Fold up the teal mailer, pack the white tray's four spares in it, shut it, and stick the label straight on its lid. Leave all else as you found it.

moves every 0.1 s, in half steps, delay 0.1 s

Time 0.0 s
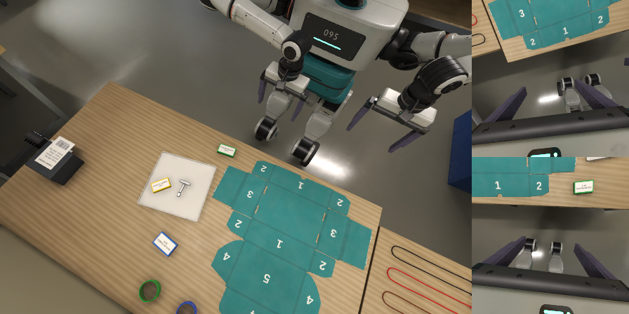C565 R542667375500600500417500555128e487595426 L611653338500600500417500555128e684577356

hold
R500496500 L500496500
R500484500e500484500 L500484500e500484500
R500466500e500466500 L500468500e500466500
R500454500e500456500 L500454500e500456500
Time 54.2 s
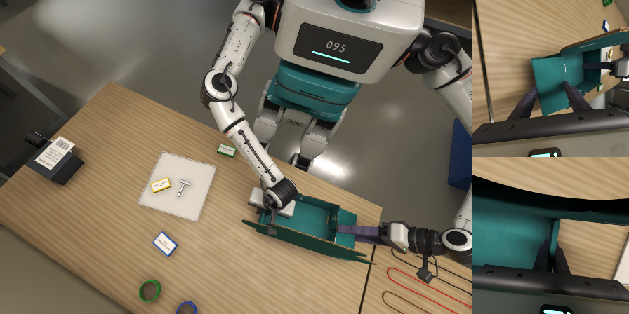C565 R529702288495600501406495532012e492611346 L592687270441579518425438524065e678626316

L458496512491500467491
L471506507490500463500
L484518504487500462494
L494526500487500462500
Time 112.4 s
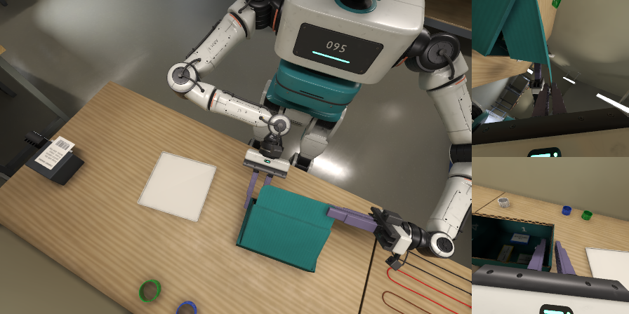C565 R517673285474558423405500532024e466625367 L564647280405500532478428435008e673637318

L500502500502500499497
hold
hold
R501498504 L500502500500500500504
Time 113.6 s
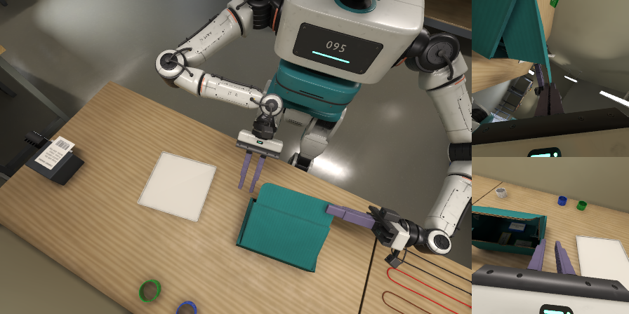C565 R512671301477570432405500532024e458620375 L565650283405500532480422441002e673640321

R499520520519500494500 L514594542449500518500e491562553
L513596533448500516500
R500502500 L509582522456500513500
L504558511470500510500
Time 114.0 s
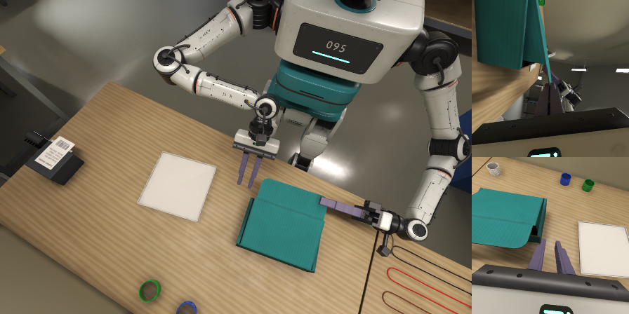C565 R512676306481581444405500532024e457619376 L568668291405500532491404474002e672653332

L501514502494500500500
L498470494517500493500
L493432481536500488500
R504500499 L490412470549500483500
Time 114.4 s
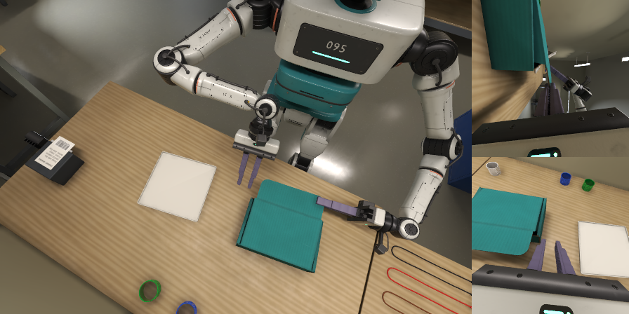C565 R512676306481581444405500532024e457619376 L569672292405500532493402481002e671654333

R522506489 L486408460553500481500e506456457
R545512478 L484414455552498484500
R573516462504500499500 L486434458542498488500
R588516450507500497500 L491456467530500490500e479494478
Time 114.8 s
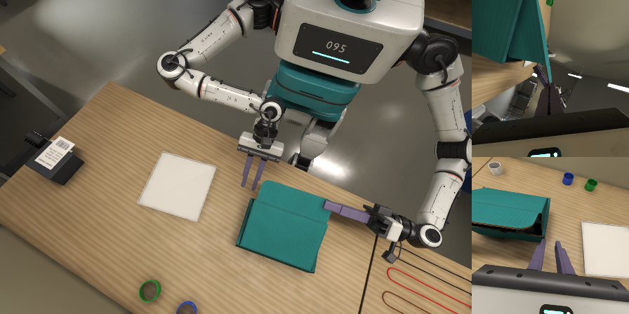C565 R517678303481581444405500532024e461621371 L566653284405501532481418446002e672646325

R580516451507500497500 L494478481517500495500
R560518461507500497500
R532522477e531504479
R508526488 L500500500
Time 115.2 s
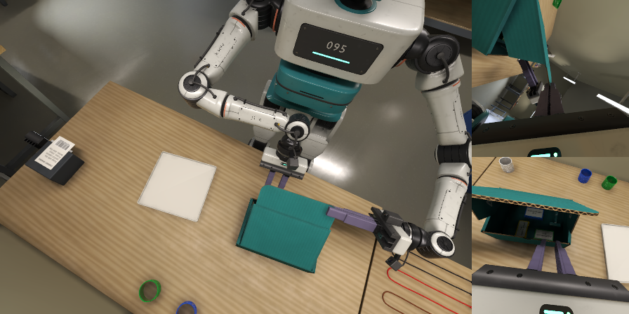C565 R533681293482584449405499532024e476625358 L565647280405500532477428434002e669645321

R498516494
R498512501
hold
hold
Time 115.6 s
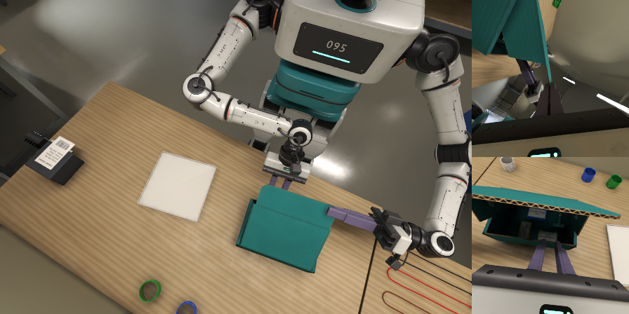C565 R534683292482584448405500532024e478625357 L565647280405500532478428434002e669645321

R498512501506500498500 L503510507477500507500
L503520514455500516500
R498512501506500498500 L504530516435500521500
R498512501507500497500 L503538514420500527500
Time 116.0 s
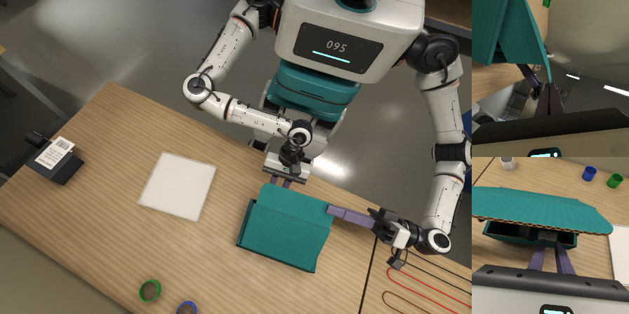C565 R534683292483585450405500532024e478625357 L565650282405500532484413453002e669647323

R499512503507500497500 L503544507413500530500
R499512503507500497500 L500544500412500528500e480528514
R499512503512498497500 L497540493418500526504e476522505
R499512503516498496500 L495536487424500526500e471520503
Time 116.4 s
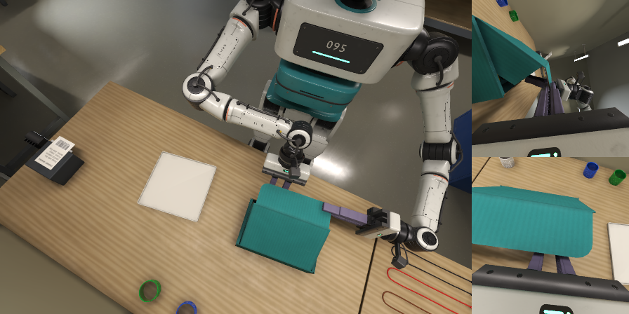C565 R535683291484587453405500532024e478624357 L566659284405500532505401514003e666654328

R497512503525500492500 L493534483426498525500e468516500
R497512503534500489500 L492532480425498523500
R496512501538500487500 L493532481435498519500
R496510500540500486500 L493530483446500517500
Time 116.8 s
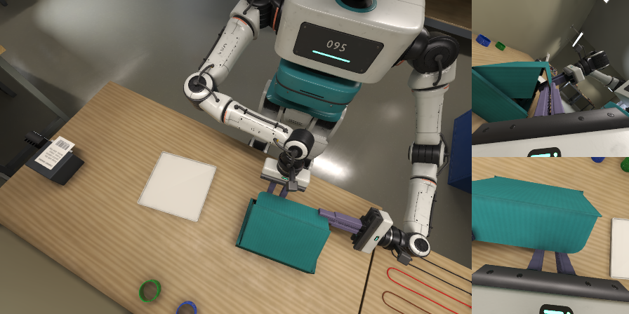C565 R535683292490595470405500532024e479622355 L565665280405499532521425563003e658657327

R496510501536500488500 L496522489459502512500
R496510501529500491500 L497516493474500506510
R496510501517500495500
L505502496
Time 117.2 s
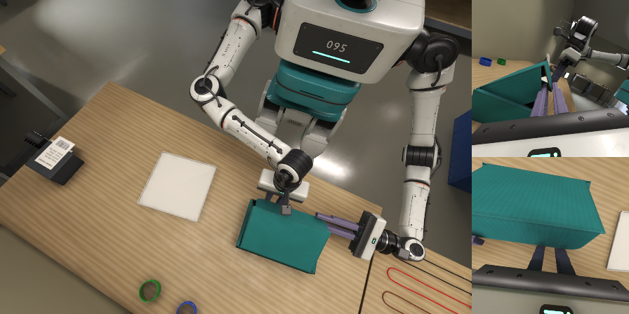C565 R535683292498600493405500532024e484621351 L564669278405500532527445579012e653658326

L532500487
L555496476499500498497
L545482461505494491500
L522466446512484482496
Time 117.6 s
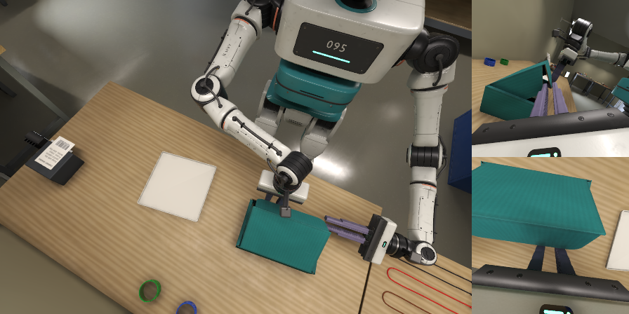C565 R535683292498600494405500532024e485620351 L572668274405501531525445580012e655657325

R496512501 L498452436519478473500
L482442432522474468500e531458475
L472446440522472468497e528454472
L465458456522474468500e518460476
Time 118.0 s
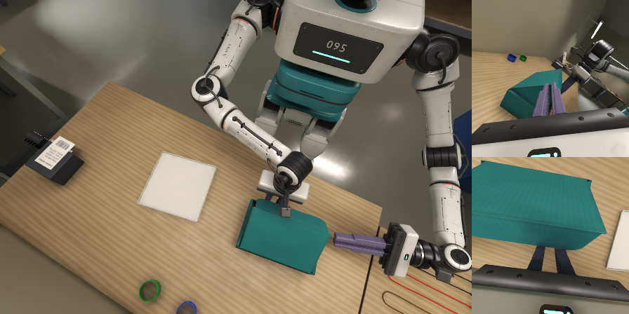C565 R535683292498600494405500532024e485621351 L570657260403519516499432573000e661650321

L445484492522476468500e510472483
L432508525518480469500
L457524538510488481500
L491532536506496493500
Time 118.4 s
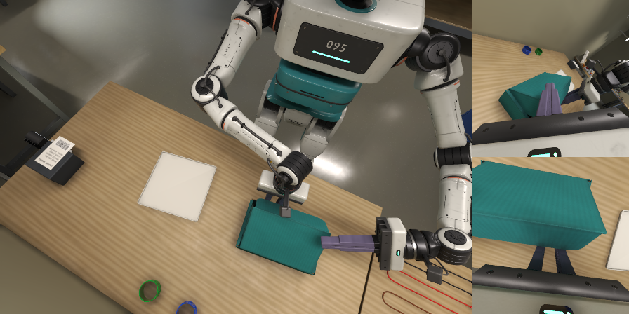C565 R535683292498600494405500532024e485620351 L559654261408539504471426561000e664643317

L505534530508498493500
L509534529511496485500
R496512500502502499500 L508542531516496481500
L510542530517496478500
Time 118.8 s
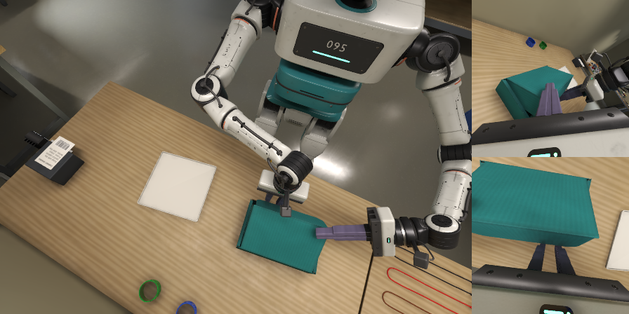C565 R535683292498600494405500531024e485621351 L559660267411546502463425555000e668643320

L508542527516496476500
R496510500500502500500 L508544525516496476500
R496498501493502503500 L508544520517496478500
R499484509485500506500 L507542517515496479500
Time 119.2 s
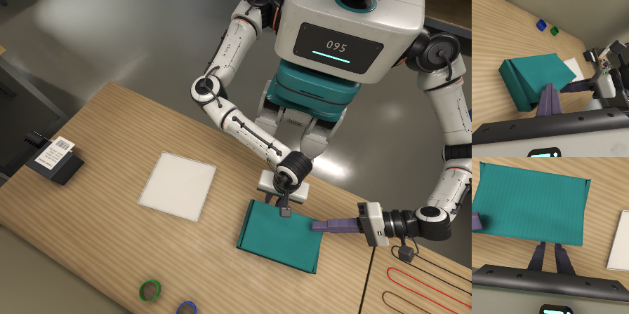C565 R535683292498600493405500532024e485621351 L561668272419559505449427545000e670641319

R505466524481500506500 L506544515515496477500
R510458535483502505500 L504544511515496477500
R508472525491500504500 L502544506512498480500
L501540502509498486500
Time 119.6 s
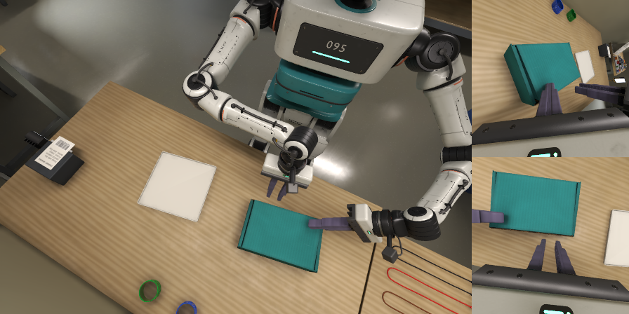C565 R536676297494598480405501532024e480619354 L562677275430571509436432535000e667640316

L500526500
L500506500501500497500
R500500500 L500488500
L500472500
